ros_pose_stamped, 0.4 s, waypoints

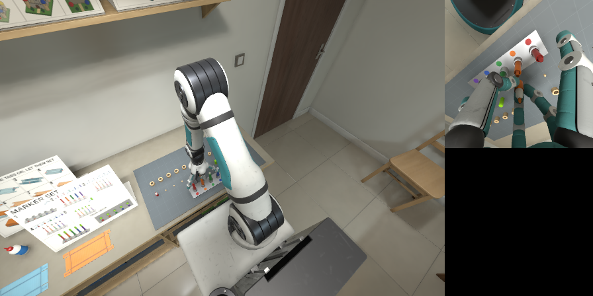R 444 5 151, 0 0 -100, 100 0 0, 9, tips 0 -12 145, 90 -29 145, 8 10 145, -8 11 145, -96 -31 142. Base. Camera 5 147 1000, 50 -33 -80, -55 -84 0
pose: {position: {x: 0.4437, y: 0.0049, z: 0.1514}, orientation: {x: -0.707, y: -0.707, z: 0.000, w: 0.002}}
gripper: {position: 0.0093}
thumb: {thumb_x: 0.0000, thumb_y: -0.0121, thumb_z: 0.1449}
index: {index_x: 0.0901, index_y: -0.0290, index_z: 0.1448}
middle: {middle_x: 0.0076, middle_y: 0.0104, middle_z: 0.1448}
ring: {ring_x: -0.0075, ring_y: 0.0106, ring_z: 0.1451}
little: {little_x: -0.0960, little_y: -0.0311, little_z: 0.1424}
base: {forward: 0.0000, left: 0.0000, turn_left: 0.000}

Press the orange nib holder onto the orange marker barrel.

pose: {position: {x: 0.4416, y: 0.0035, z: 0.1375}, orientation: {x: -0.707, y: -0.707, z: 0.001, w: 0.002}}
gripper: {position: 0.0000}
thumb: {thumb_x: 0.0000, thumb_y: 0.0099, thumb_z: 0.1292}
index: {index_x: 0.0898, index_y: -0.0288, index_z: 0.1449}
middle: {middle_x: -0.0040, middle_y: -0.0054, middle_z: 0.1327}
ring: {ring_x: 0.0045, ring_y: -0.0064, ring_z: 0.1320}
little: {little_x: -0.0959, little_y: -0.0310, little_z: 0.1425}
base: {forward: -0.0002, left: 0.0001, turn_left: 0.000}
